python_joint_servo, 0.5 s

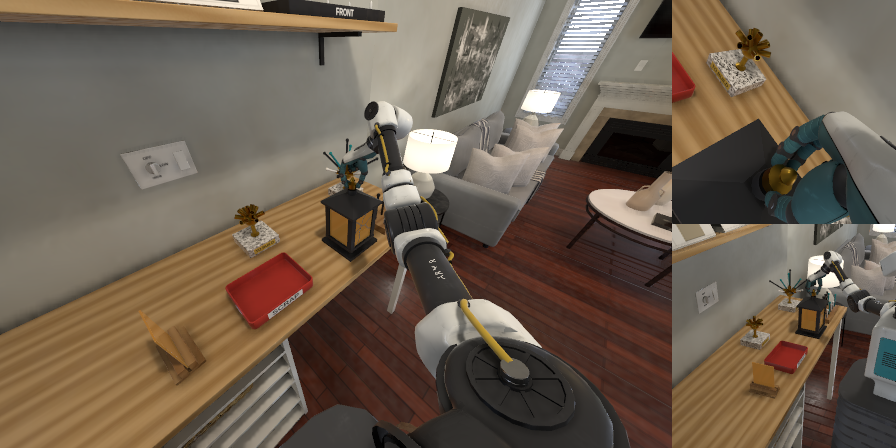R joints 67 40 57 50 -102 -44, 563 -510 261, 0 0 -100, 85 52 0, 22, tips 15 29 124, 24 66 125, 6 65 125, -10 43 56, -22 42 51. Torso joints 410. Base. Head -37 38. Camera 64 -60 625, 62 -47 -62, -61 -80 0
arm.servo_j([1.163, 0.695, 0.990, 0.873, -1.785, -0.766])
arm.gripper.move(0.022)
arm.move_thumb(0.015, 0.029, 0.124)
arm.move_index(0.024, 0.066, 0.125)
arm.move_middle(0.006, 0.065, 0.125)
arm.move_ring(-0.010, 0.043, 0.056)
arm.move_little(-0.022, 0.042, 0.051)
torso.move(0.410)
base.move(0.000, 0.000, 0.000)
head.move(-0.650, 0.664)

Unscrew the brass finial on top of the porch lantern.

arm.servo_j([1.247, 0.674, 0.859, 0.858, -1.819, -0.926])
arm.gripper.move(0.007)
arm.move_thumb(0.016, 0.044, 0.120)
arm.move_index(0.023, 0.060, 0.124)
arm.move_middle(0.006, 0.059, 0.123)
arm.move_ring(-0.010, 0.042, 0.056)
arm.move_little(-0.021, 0.041, 0.051)
